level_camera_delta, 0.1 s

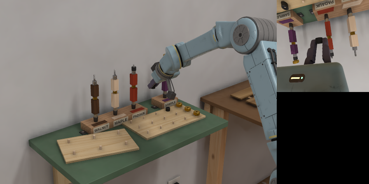R 56 566 1415, -42 75 51, -76 1 -65, 17. Base. Camera 1598, 0 39 92, 100 -1 0

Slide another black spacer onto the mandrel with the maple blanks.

R460468486500500500492 B500500500
